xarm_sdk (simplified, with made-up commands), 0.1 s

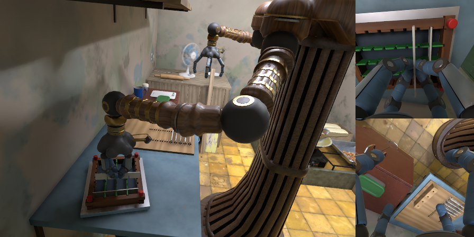R 372 -411 298, 0 0 -100, 0 100 0, 157, tips 0 -89 179, 89 0 179, 0 88 179, -88 0 179. L 586 529 98, 0 -1 -100, -93 38 0, 6, tips 0 12 179, 13 -1 179, 1 -13 179, -13 0 178. Base. Camera 262 1150 665, 17 -89 -43, -97 -22 8
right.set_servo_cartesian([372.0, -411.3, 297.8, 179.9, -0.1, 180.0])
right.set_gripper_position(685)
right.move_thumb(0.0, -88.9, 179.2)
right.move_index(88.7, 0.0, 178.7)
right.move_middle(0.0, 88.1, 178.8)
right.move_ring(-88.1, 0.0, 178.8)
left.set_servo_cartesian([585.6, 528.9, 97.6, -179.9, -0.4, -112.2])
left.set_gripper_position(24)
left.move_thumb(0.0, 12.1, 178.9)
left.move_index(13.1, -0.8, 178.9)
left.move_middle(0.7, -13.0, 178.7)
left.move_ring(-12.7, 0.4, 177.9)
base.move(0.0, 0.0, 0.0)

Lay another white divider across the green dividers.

right.set_servo_cartesian([372.0, -411.2, 297.9, 179.9, -0.1, 180.0])
right.move_thumb(0.0, -89.3, 179.6)
right.move_index(89.1, 0.0, 178.7)
right.move_middle(0.0, 88.4, 178.7)
right.move_ring(-88.4, 0.0, 178.7)
left.set_servo_cartesian([587.5, 543.8, 84.6, -180.1, 0.2, -108.7])
left.set_gripper_position(0)
left.move_thumb(0.0, 3.3, 174.2)
left.move_index(1.1, 3.0, 171.9)
left.move_middle(-0.2, -1.2, 171.4)
left.move_ring(-2.7, -1.5, 171.9)
base.move(0.1, -0.1, 0.0)
